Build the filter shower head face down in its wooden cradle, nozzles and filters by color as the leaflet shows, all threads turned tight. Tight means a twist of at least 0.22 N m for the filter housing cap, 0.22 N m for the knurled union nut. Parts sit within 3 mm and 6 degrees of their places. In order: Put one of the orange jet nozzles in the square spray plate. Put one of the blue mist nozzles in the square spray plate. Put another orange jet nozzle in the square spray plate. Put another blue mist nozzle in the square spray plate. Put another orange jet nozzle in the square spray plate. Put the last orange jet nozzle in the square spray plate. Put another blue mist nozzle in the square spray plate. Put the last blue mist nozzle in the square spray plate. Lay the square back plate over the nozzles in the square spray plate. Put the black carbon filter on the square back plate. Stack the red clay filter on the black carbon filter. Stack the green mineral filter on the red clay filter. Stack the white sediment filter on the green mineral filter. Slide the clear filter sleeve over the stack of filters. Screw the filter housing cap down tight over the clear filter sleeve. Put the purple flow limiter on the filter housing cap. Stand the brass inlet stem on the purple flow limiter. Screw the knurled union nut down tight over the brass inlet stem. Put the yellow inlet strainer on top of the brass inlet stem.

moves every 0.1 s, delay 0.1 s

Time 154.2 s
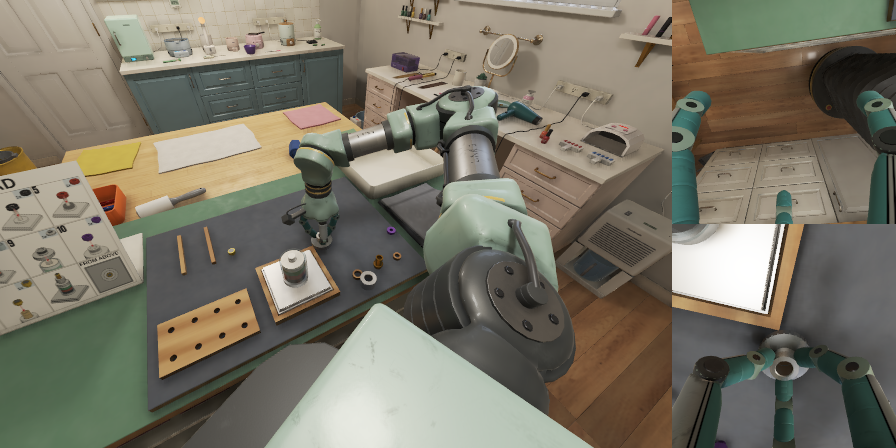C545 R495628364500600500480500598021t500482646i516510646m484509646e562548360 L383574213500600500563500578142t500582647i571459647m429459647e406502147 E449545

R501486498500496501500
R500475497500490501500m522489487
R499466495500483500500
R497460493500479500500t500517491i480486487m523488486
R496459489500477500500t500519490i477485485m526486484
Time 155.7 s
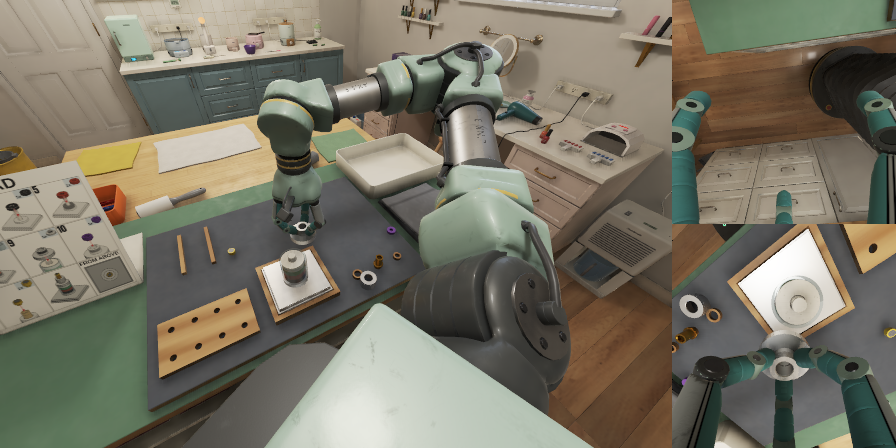C545 R486599343500600500417500555021t500482646i516510646m484509646e555533360 L383574213500600500563500578142t500582647i571459647m429459647e406501147 E449545

R487501466500477500500
R490505473499482500500
R495504484
hold
R501499498
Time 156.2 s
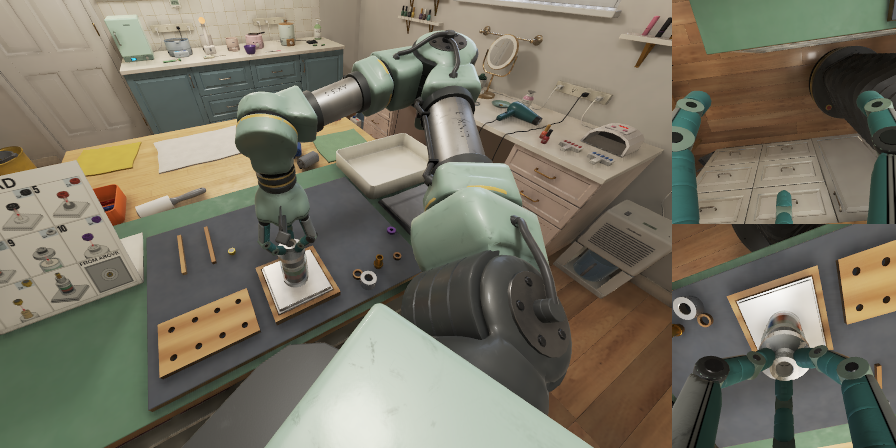C545 R482599332500600500405500532020t500482646i516510646m484509646e546530361 L383574213500600500563500578142t500582647i571459647m429459647e406502147 E449545

hold
hold
R501502500
R501505500
R501509500
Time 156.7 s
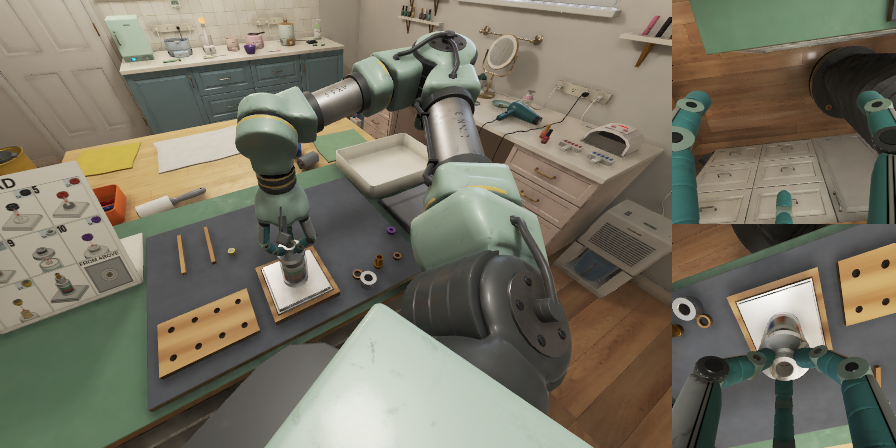C545 R482600332500600499405500532020t500482646i516510646m484509646e545530361 L383574213500600500563500578142t500582647i571459647m429459647e406502147 E449545

R501510499
R501508499
hold
hold
hold
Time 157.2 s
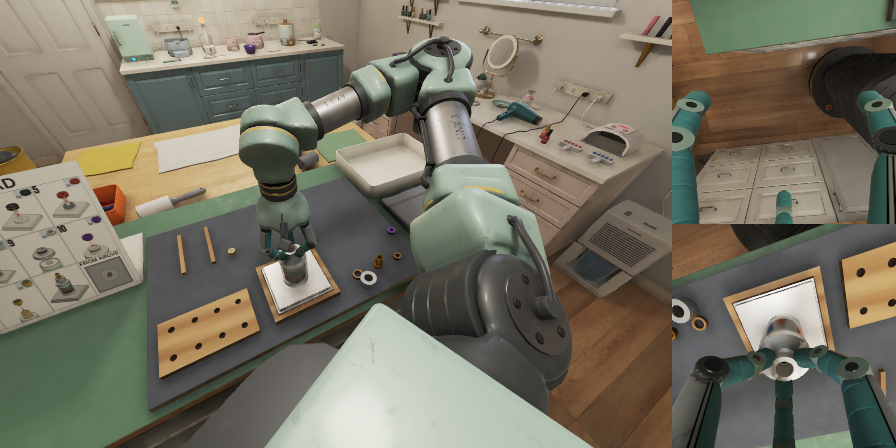C545 R482603332500600499405500532020t500482646i516510646m484509646e545532361 L383574213500600500563500578142t500582647i571459647m429459647e406502147 E449545

R501499500501516500500m529485480
R501499500501534500500
R501499500500553500500
R501499500500563500500
R501499500500569500500e500507502
R501499500500571500500
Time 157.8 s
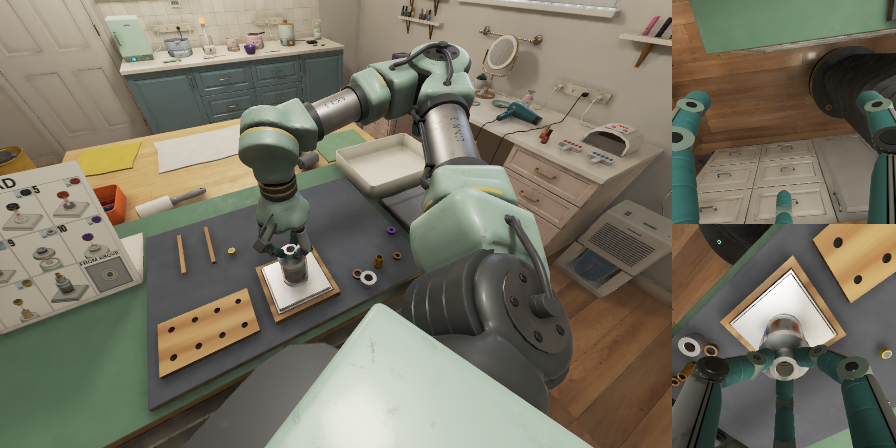C545 R482603332500600500430500572020t500482646i516509646m485510646e545534362 L383574213500600500563500578142t500582647i571459647m429459647e406502147 E449545

R501499500500572500500
R501499500500573500500
R502500500500573500500
R502500500501573500500e498506501
R502499500501572500500
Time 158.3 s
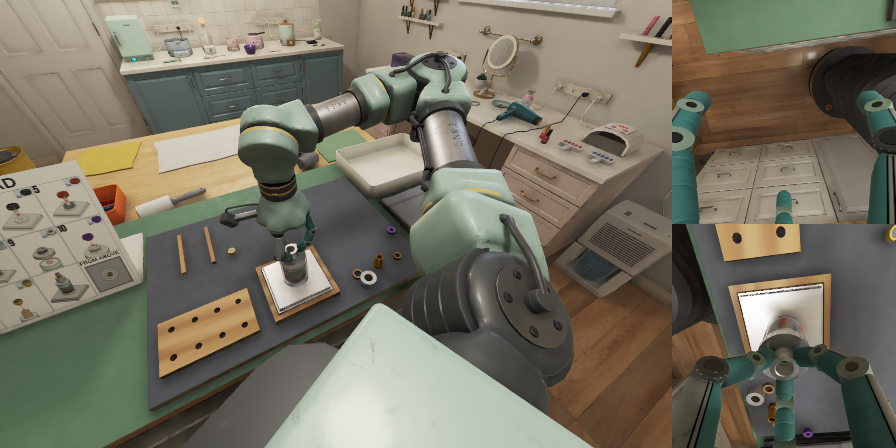C545 R482603332500600500524500597020t500482646i516509646m485510646e545537363 L383574213500600500563500578142t500582647i571459647m429459647e406501147 E449545

R502499500500572500500
R502499500500572500500
R502500500500572500500
R502500500500572500500
R502499500500573500500
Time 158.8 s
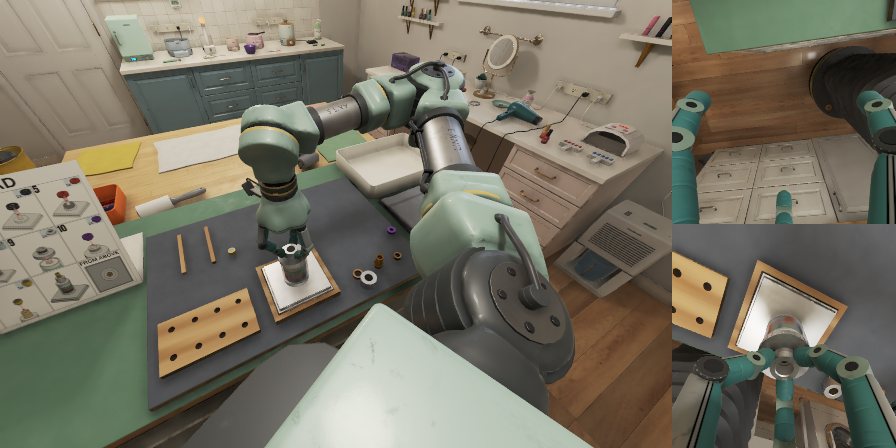C545 R482603332500600500595500530020t500482646i516509646m485510646e545540363 L383574213500600500563500578142t500582647i571459647m429459647e406501147 E449545

R502499500500573500500
R502500500500573500500e498508501
R502499499500572500500
R502499499500572500500
R502499499500572500500
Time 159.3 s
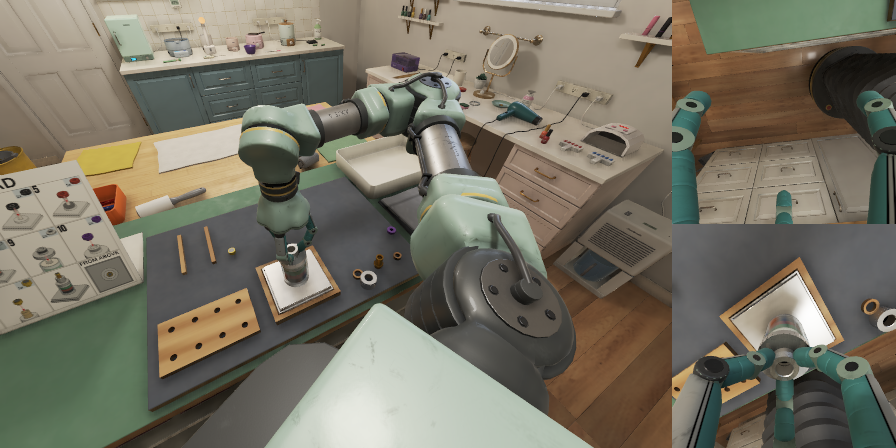C545 R482603332500600500576500434020t500482646i516509646m485510646e545544364 L383574213500600500563500578142t500582647i571459647m429459647e406501147 E449545

R502500499500572499500
R502499499500572500500
R502499499500572500500
R501499499500572500500i472485480m528483480e498508501
R501499499499572500500
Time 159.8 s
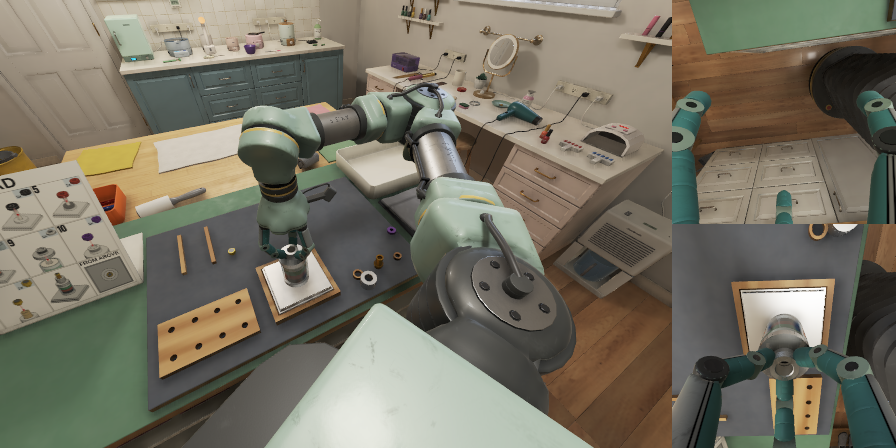C545 R482603332500600500484500401020t500482646i516509646m485510646e545549364 L383574213500600500563500578142t500582647i571459647m429459647e406501147 E449545

R501499499499573500500
R501499499500569500500
R501499499500550500500
hold
R501499499500510500500
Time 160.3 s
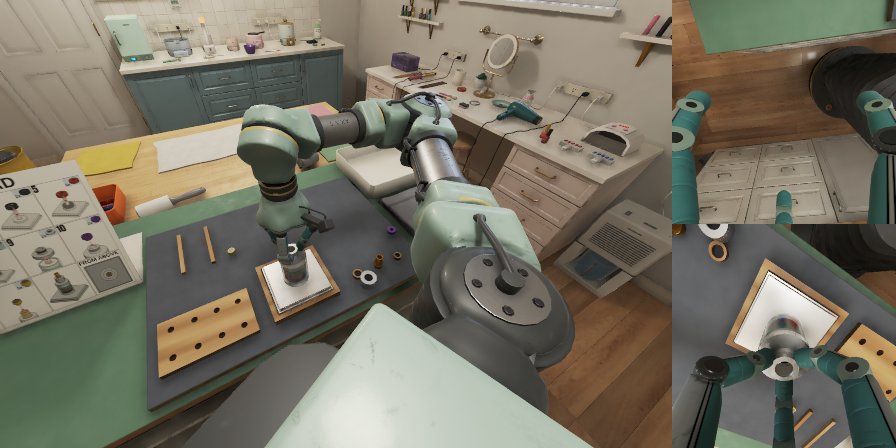C545 R482603332500600500410500457020t500482646i516510646m484509646e544553364 L383573213500600500563500578142t500582647i571459647m429459647e406501147 E449545

hold
hold
hold
R501499499500499500500t500512495i485491492m516491492
Rt500501500i499500500m501500500
R501500499500497500500t500498500i501501500m499501500
